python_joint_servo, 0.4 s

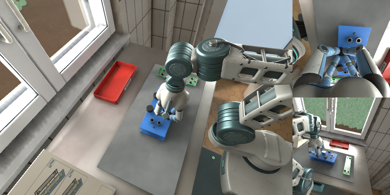R joints -7 -2 -21 125 -1 76 49, 448 61 1032, 0 0 -100, 79 -62 0, 18, tips 0 -18 157, 18 0 157, 0 18 157, -19 0 158. Torso joints 557. Base. Camera 380 379 1570, 27 -52 -81, -89 -45 -2
arm.servo_j([-0.130, -0.035, -0.369, 2.175, -0.015, 1.333, 0.848])
arm.gripper.move(0.018)
arm.move_thumb(0.000, -0.018, 0.157)
arm.move_index(0.018, 0.000, 0.157)
arm.move_middle(0.000, 0.018, 0.157)
arm.move_ring(-0.019, 0.000, 0.158)
torso.move(0.557)
base.move(0.000, 0.000, 0.000)

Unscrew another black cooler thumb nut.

arm.servo_j([-0.295, 0.246, -0.362, 2.170, -0.010, 1.330, 1.699])
arm.move_thumb(0.000, -0.019, 0.157)
arm.move_index(0.018, 0.000, 0.156)
arm.move_middle(0.000, 0.019, 0.157)
